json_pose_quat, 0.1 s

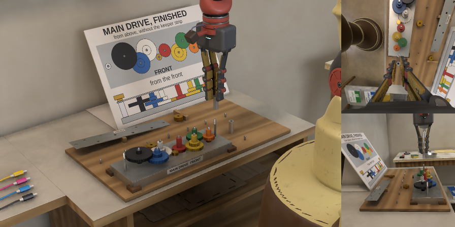R 481 -242 162, 0 0 -100, 98 -19 0, 11. Camera -223 885 732, 54 -72 -43, -81 -59 -3
{"arm": {"position": [0.481, -0.242, 0.162], "rotation": [0.000, 0.770, 0.638, -0.002], "gripper": 0.011}}

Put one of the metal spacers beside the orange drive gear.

{"arm": {"position": [0.482, -0.241, 0.145], "rotation": [0.000, 0.770, 0.638, 0.001], "gripper": 0.000}}
